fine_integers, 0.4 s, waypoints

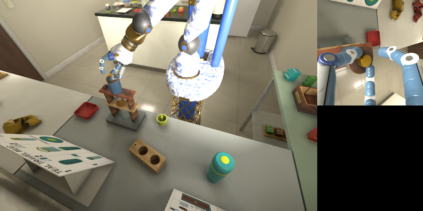R 398 -267 329, 34 -59 -73, -56 -75 34, 34, tips 0 -25 147, 22 13 147, -22 13 147. Base. Camera 799 148 679, -62 -29 -73, -37 93 -5
39778,-26728,32908,24359,-6458,7028,3422,0,-2471,14697,2158,1269,14702,-2209,1292,14703,0,0,0

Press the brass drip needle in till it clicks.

39377,-25989,35023,24439,-6492,6987,4430,0,-3271,14697,2758,1669,14702,-2809,1592,14703,16,5,0
